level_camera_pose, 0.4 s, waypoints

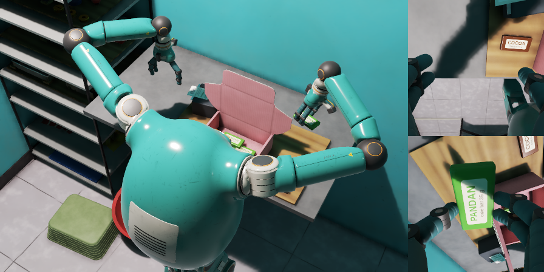R 360 1286 1222, -15 98 10, -76 -5 -65, 40, tips 0 -29 145, 12 28 147, -12 28 147. L -152 1300 1456, 1 100 0, 84 -1 -55, 103, tips 0 61 146, 12 -59 147, -12 -59 147. Base. Camera 2354, 0 75 66, 100 0 0
R590821555485598510424495435040t500500500i500500500m500500500 L462825614501600500584499445103t500500500i500500500m500500500 B500500500

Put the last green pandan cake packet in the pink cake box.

R567820546490598515405495470025t500507498i500494499m500494499
